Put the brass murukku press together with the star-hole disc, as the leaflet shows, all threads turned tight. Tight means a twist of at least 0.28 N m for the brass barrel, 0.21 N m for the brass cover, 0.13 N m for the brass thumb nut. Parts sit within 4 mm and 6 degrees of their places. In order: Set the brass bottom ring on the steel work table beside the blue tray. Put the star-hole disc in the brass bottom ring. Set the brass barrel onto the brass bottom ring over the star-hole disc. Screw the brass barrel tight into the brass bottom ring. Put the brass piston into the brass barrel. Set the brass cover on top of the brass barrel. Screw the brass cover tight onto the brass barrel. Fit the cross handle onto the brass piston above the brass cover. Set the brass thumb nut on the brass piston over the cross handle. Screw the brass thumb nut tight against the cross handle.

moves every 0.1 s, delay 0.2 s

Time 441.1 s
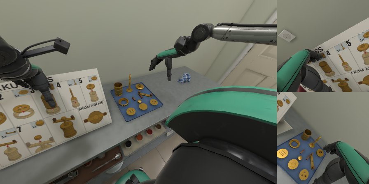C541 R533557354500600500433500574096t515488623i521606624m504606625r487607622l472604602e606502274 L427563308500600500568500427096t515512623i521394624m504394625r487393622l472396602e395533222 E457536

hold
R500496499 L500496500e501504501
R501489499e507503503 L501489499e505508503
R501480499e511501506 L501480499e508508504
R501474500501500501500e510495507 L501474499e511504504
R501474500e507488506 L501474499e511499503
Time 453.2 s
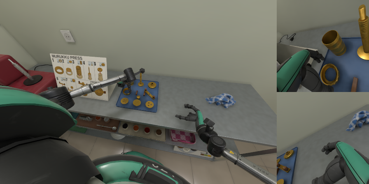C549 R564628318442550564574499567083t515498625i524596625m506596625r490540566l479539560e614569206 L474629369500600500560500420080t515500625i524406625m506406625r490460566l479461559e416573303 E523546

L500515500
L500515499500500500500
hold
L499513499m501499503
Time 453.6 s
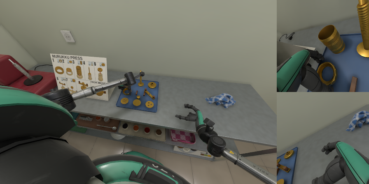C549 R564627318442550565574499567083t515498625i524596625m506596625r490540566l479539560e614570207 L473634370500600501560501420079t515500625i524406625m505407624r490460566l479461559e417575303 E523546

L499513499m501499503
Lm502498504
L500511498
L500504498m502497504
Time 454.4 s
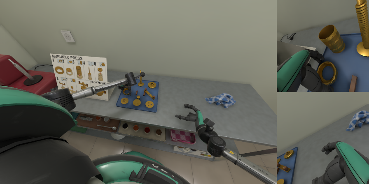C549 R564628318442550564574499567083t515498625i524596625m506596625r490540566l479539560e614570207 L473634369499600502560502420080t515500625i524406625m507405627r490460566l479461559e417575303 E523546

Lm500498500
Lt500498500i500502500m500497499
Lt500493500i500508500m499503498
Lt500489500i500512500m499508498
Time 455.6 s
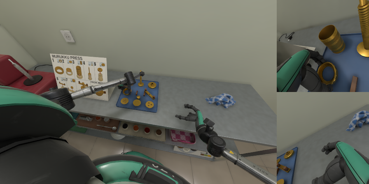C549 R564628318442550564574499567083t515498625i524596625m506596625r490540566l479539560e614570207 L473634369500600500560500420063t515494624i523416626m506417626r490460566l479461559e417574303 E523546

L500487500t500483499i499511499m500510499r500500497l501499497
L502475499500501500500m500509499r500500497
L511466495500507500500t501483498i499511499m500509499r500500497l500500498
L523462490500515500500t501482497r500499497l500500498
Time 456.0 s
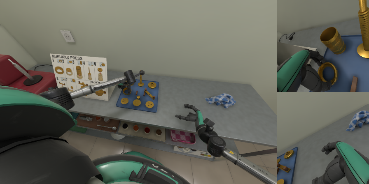C549 R564628318442550564574499567083t515498625i524596625m506596625r490540566l479539560e614570206 L474630368500600500560500420053t515487625i524419625m506420625r490460562l479461555e416573303 E523546

L537474483500526500500l500500498
L547492479500534500500r500499498l500499498
L551502477500538500500e504500503
L552504477500538500500r500499498l500499499e507500504
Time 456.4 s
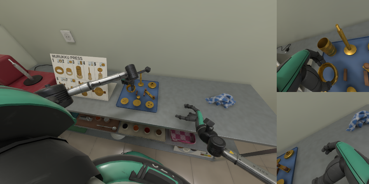C549 R564628318442550564574499567083t515498625i524596625m506596625r490540566l479539560e614570207 L485619363500600500536500407053t515488624i524421625m506420625r490459558l479460553e415571304 E523546

L552504477500537500500e509502504
L552504477500537499500e512503505
L552505476500537499500t502481498r499499499l500499499e514503506
L552505477500537499500e518502507
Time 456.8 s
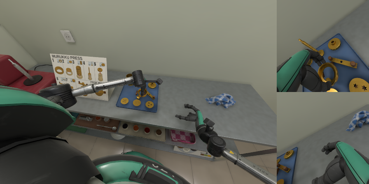C549 R564628318442550564574499567083t515498625i524596625m506596625r490540566l479539560e614569206 L507620353499600500482500402053t515488624i524421625m506420625r490458557l478459552e419571306 E523546

L552504477500538499500
L552504477500537499500
L552504477500537499500
L549505478500535499500
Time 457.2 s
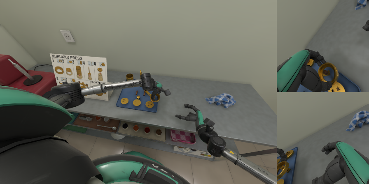C549 R564627318442550564574499567083t515498625i524596625m506596625r490540566l479539560e614569206 L528622343499600500434499425052t515488625i524421625m506421625r490458556l478458551e427572309 E523546

L536510484500525499500
L521514491499515499500
L509511496499507499500
hold
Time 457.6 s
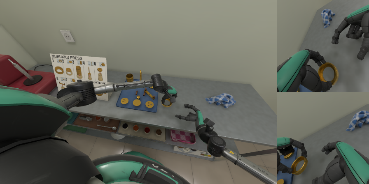C549 R564628318442550564574500567083t515498625i524596625m506596625r490540566l479539560e613569206 L545626335499600501409499459052t515488625i524421625m506421625r490458556l478458551e439573312 E523546

hold
hold
L499505501
L498510501
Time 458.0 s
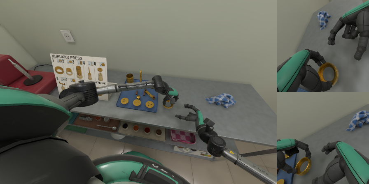C549 R564627318442550564574499567083t515498625i524596625m506596625r490540566l479539560e614569206 L547628335500600500407500463052t515488625i524421625m506421625r490458556l478458551e441573312 E523546

L499511500e500500500
L499509500
L500509500
L500509500
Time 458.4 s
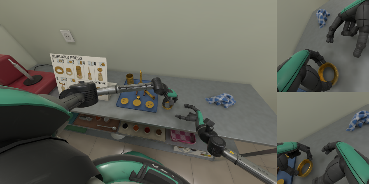C549 R564628318442550564574499567083t515498625i524596625m506596625r490540566l479539560e614569206 L547632335500600500407500463052t515488625i524421625m506421625r490458556l478458551e441574311 E523546

L500505500
hold
hold
Lt501486498i499507499m500506499r500499500
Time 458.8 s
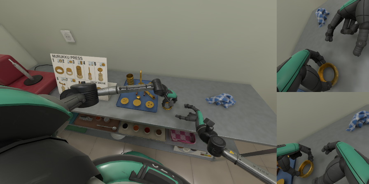C549 R564627318442550564574499567083t515498625i524596625m506596625r490540566l479539560e614570207 L547633335500600500407500463052t515488625i524421625m506421625r490458556l478458551e442574311 E523546

L499504500t500495500i500502500m500502500r500499500
L499503500t500501500i500499500m500499500r500501500
L499501500t500501500i500498500m500498500r500501500
L498494500t500502500i500498500m500498500
L495486500t500503500i500498500m500498500
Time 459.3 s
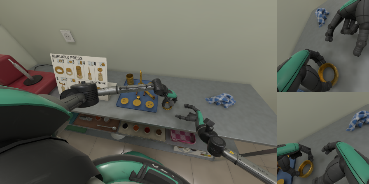C549 R564628318442550564574499567083t515498625i524596625m506596625r490540566l479539560e614570207 L547633335499600500407499463054t515489625i524420625m506420625r490457556l478458551e442574311 E523546

L484480500500502499500t500506500i500494500m500495500r500500502l500501501
L471481500500503500500t500510500i500489500m500489500r500500504l500501503
L461485501500503500500i500490500m500490500r500503504l501502506
L457488501500503500500m500493500r500501506
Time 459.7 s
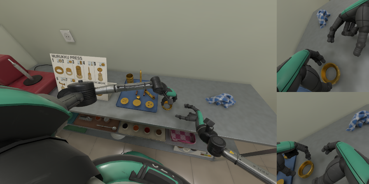C549 R564627318442550564574500567083t515498625i524596625m506596625r490540566l479539560e614569206 L544629335500600500407500463060t515492625i524417625m506417625r490458556l478459551e438572312 E523546

L456489501500503500500l501500502
L459490501500503500500r500499503l500500502
L467492500499503500500r500500502
L476495500r500500502
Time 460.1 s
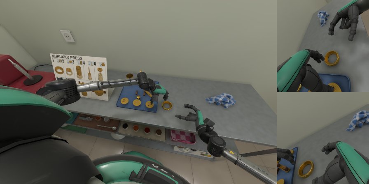C549 R564627318442550564574499567083t515498625i524596625m506596625r490540566l479539560e614569206 L527623336500600501405500468078t514500625i524407625m506407625r490460563l479460557e421567310 E523546

L487497500500501501500r500500502l500500502
L495499501
Ll501500501
hold
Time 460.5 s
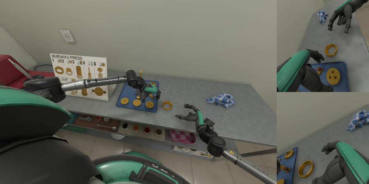C549 R564627318442550564574499567083t515498625i524596625m506596625r490540566l479539560e614569207 L516621336500600500405500470079t514500625i524407625m506407625r490460565l478461558e412563307 E523546

L500501500t501498500i500503500m500503500
L501509501t501496500i500505500m500505500
L502519502
L502523503t500500499i500501500m500501500e506505501
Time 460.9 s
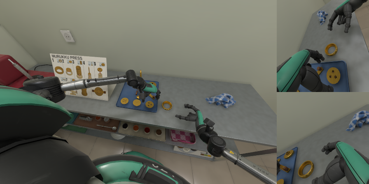C549 R564627318442550564574499567083t515498625i524596625m506596625r490540566l479539560e614569206 L516621336500600500405500470078t515500625i524408625m506407625r490460566l479461559e412563307 E523546

L502523502t500495500i500503500m500503500r500500499
L501519502t500498500i499500500m500501500r500501500
L500516501i499500500r500501500
L500514500i500499500m500499500
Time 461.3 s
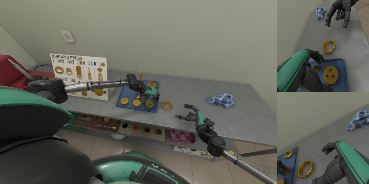C549 R564628318442550564574499567083t515498625i524596625m506596625r490540566l479539560e614569206 L516629337500600500404500470070t515497624i524412625m506411625r490460566l479461559e414565307 E523546

L500513500
L500508500r500499500
hold
hold
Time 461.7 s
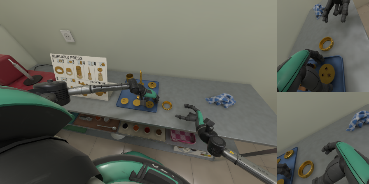C549 R564627318442550564574499567083t515498625i524596625m506596625r490540566l479539560e614569206 L517636337500600500404500470068t515495624i523412625m506412625r490460566l479461559e415567306 E523546

L499498500500500499500
L499495500500500498500
L500495500
hold
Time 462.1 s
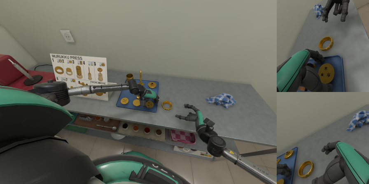C549 R564628318442550564574499567083t515498625i524596625m506596625r490540566l479539560e614569206 L516636337501600500404501470068t515495624i524412625m506412625r490460566l479461559e415567306 E523546

hold
L500499500
Lt500497500i500503500m500503500
Lt500491500i500508500m500508500
Lt500497500i500501500m500501500
Lt500495500i500502500m500502500r500500498l500500499
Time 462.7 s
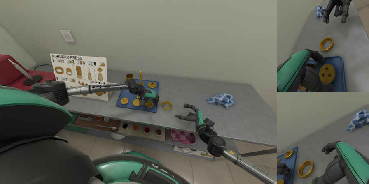C549 R564627318442550564574499567083t515498625i524596625m506596625r490540566l479539560e614569206 L517635337502600500404502470067t515494624i524412625m506412625r490460566l479461559e414567306 E523546

Li500504500m500504500r500501500l500501500
Lt500496500i500505500m500505500r500500501l500500501
Lt500496500i500505500m500505500r500500501l500500501
Li500501500m500500499r500499500
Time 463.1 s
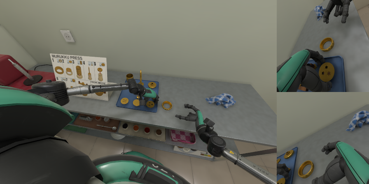C549 R564627318442550564574499567083t515498625i524596625m506596625r490540566l479539560e614569206 L517635337502600500404502470056t515488624i524417625m506417625r490460565l479461559e414567306 E523546

Lm500499500r500500497l500500498
Lt500495500i500503500m500501500
Lr500500497l501500497
Lr500500497
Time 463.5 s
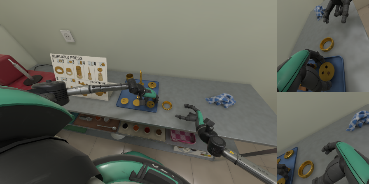C549 R564627318442550564574499567083t515498625i524596625m506596625r490540566l479539560e614569206 L517635337502600500404502470052t515487624i524419626m506420625r490460565l478461559e414567306 E523546

Li499504500r500499498l500499498
Lr500499498
L500497500l500499499
L500494500
L502486500500500501500
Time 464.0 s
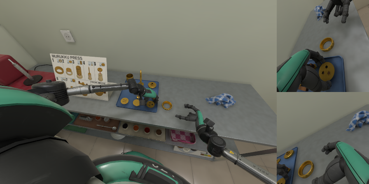C549 R564627318442550564574499567083t515498625i524596625m506596625r490540566l479539560e614569206 L517635337502600500404502470051t515486625i524419626m506421625r490459561l478460556e414567306 E523546

L506481499
L521484498499499501500
L537491497499497501500
L547498496500496501500
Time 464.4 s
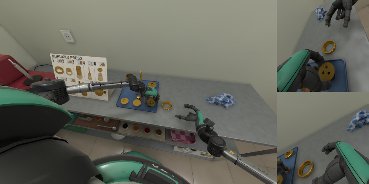C549 R564627318442550564574499567083t515498625i524596625m506596625r490540566l479539560e614569206 L518629337501600500405501470051t515486625i523419626m506422625r490459561l479459555e414566307 E523546

R501500500500500501500 L549501497500496500500
L546503496500496500500t502496500
L539504497501496500500
L525508498
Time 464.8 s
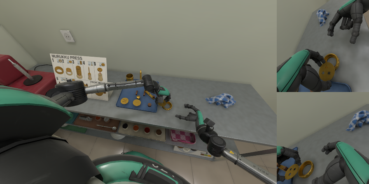C549 R564627318442550564574500567083t515498625i524596625m506596625r490540566l479539560e614569206 L537628336500600499406500465051t515486625i523419626m506422625r490459561l479459555e430571311 E523546

L512512499
L504509499
L501504500
L500500500t499496500
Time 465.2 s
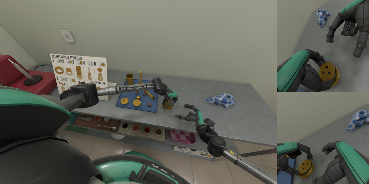C549 R564627318442550564574500567083t515498625i524596625m506596625r490540566l479539560e614569206 L547632335500600500407500463051t516486625i523419626m506422625r490459561l479459555e441575311 E523546

hold
L499500500
L495500501
L492500502
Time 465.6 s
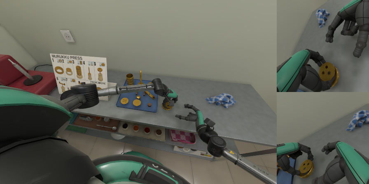C549 R564627318442550564574500567083t515498625i524596625m506596625r490540566l479539560e614569206 L547632335500600500407500463051t515486625i523419626m506422625r490459561l479459555e442575310 E523546

L494500502
hold
hold
Li500503500
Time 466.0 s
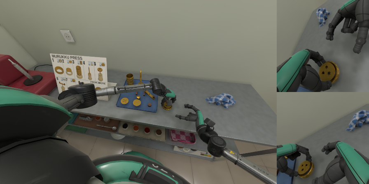C549 R564627318442550564574500567083t515498625i524596625m506596625r490540566l479539560e614569206 L545633336500600500407500463051t515486625i523419626m506422625r490459561l479459555e440575310 E523546

Lt500499500i500501500
Lt500501500i500499500m500499500
Lt500502500i500499500m500498500
Lt500502500i500498500m500497500
Lt500505500i500495500m500494500r500500501l500500501
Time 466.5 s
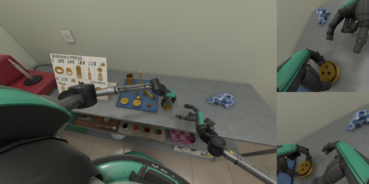C549 R564627318442550564574500567083t515498625i524596625m506596625r490540566l479539560e614569206 L545633336500600500407500463053t515487625i524419626m506421625r490459561l479459555e440575310 E523546

Lt500509500i500491500m500490500r500500502l500500502
Lr500501503
Li500496499r500501503l500500502
Lr500500502
